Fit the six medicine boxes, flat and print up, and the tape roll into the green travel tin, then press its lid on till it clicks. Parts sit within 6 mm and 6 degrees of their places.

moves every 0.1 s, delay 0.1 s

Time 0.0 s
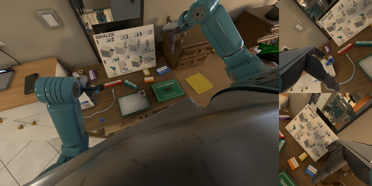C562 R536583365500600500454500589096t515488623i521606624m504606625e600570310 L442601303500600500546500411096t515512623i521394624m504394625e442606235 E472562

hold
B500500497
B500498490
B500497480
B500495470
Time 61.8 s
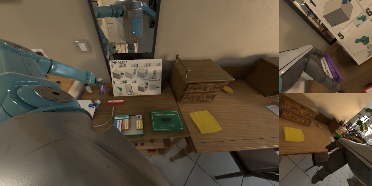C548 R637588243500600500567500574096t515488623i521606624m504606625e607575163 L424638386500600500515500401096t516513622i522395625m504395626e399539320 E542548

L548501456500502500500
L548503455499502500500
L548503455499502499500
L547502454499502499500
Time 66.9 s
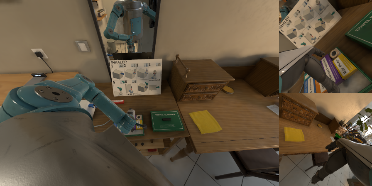C548 R637587243500600500567500574096t515488623i521606624m504606625e607575163 L488652323500600501507501400096t514519620i522390623m504384624e431579331 E542548

R499482499e500475495 L500482500t500502499e479501475
R499476499e500470495 L499476500t500502499e478498471
R500475500e500470497 L499475500t500502499e481497470
R501478501e500472497 L500478500t501500500e484498469
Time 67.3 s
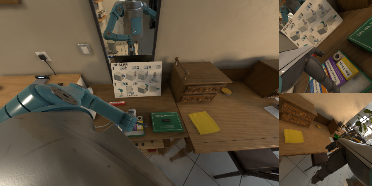C548 R638587244500600500567500574096t515488623i521606624m504606625e609573163 L489651324500600500506500400096t514519620i522390623m504384624e425586324 E542548

R501484501e499477497 L500484501e487501467
R500493500e499486497 L499492500e489508468
Le493509479
Lt500499500
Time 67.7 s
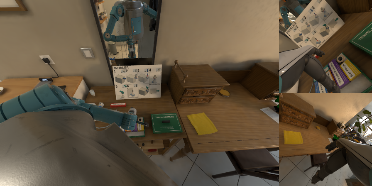C547 R639588245500600500567500574096t515488623i521606624m504606625e609570163 L490653325500600500506500400096t514519620i522390623m504384624e420593312 E542548

L501500501
L500500501500499500500
Lt500498501
L498500502t501483504i499509503m500515502
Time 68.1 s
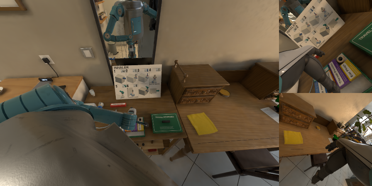C548 R639588245500600500567500574096t515488623i521606624m504606625e609570162 L490652325500600500507500400096t514518620i522390623m504384624e419594310 E542548

L494500507t501477504i499514503m500520502
L487501515t500479503i499513502m500519501
L479502524t500486501i500509500m500511500
L473503531t500491500i500509499m500511500
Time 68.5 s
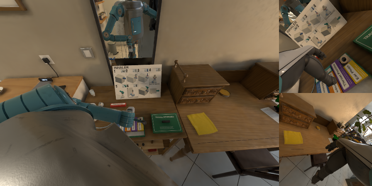C548 R639588245500600500567500574096t515488623i521606624m504606625e609570162 L486653329500600500507500400076t515496624i521405626m504404625e417592311 E542548

L468503537t500494500i500510500m500512500
L465503541t500495500i500510500m500512500
L464503542t500499500i500506500m500507500
L463504542t500499500m500501500e488461514
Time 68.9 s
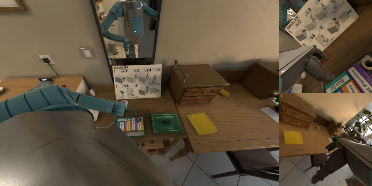C548 R639588245500600500567500574096t515488623i521606624m504606625e609570162 L472654345500600500507500400056t515488625i521417626m504417625e408578316 E542548

L463504542t500501500m500502500
L466503540t500497500i500505500m500504500
L470503534t500496500
L477503526t500500499i500501500m500501500
